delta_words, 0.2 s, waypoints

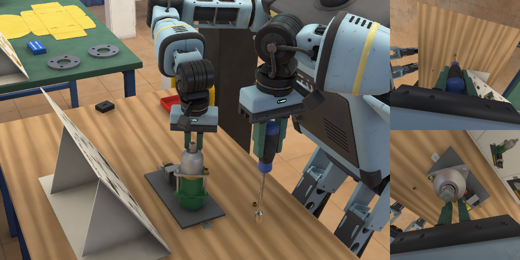R 10 715 1084, 0 100 0, -100 0 5, 14. L 142 515 802, -1 100 0, -90 -1 -44, 29. Base. Camera 849, 1 51 86, 100 -2 0

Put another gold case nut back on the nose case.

R right 0 tipaway 0 open 8 L right 0 close 29
